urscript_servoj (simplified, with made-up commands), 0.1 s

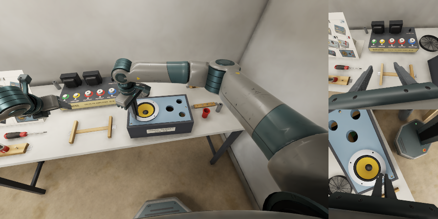R joints 75 5 -88 87 -105 91 -155, 565 90 148, 0 0 -100, -85 53 0, 8. L joints 59 72 -70 127 -137 75 72, 585 425 211, 56 14 -82, 24 -97 0, 78. Torso joints 806. Base. Camera 131 -5 724, 61 -7 -79, -11 -99 0
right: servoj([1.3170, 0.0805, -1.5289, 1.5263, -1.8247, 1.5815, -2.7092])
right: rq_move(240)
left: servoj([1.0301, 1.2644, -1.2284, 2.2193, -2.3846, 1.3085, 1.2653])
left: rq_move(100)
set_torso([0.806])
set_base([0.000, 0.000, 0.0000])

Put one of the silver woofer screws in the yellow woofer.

right: servoj([1.3002, 0.0798, -1.5264, 1.5192, -1.8422, 1.5789, -2.7155])
right: rq_move(254)
set_base([0.000, 0.000, 0.0001])
